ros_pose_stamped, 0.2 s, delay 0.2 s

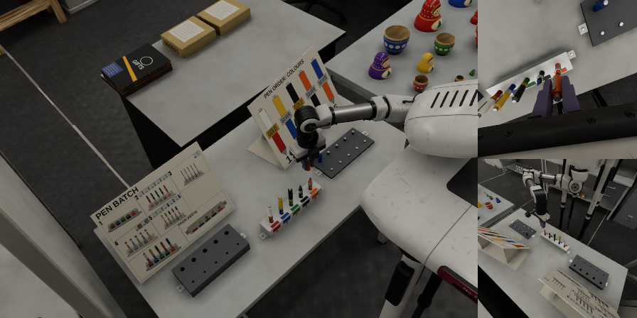R 602 -44 174, 0 -1 -100, -23 -97 1, 14. Base. Camera -41 640 1362, 54 -35 -77, -66 -74 -13
pose: {position: {x: 0.6017, y: -0.0435, z: 0.1739}, orientation: {x: 0.993, y: -0.114, z: 0.001, w: 0.006}}
gripper: {position: 0.0144}
base: {forward: 0.0000, left: 0.0000, turn_left: 0.000}

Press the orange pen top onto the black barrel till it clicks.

pose: {position: {x: 0.5907, y: 0.0059, z: 0.1538}, orientation: {x: 0.993, y: -0.114, z: 0.000, w: 0.004}}
gripper: {position: 0.0004}
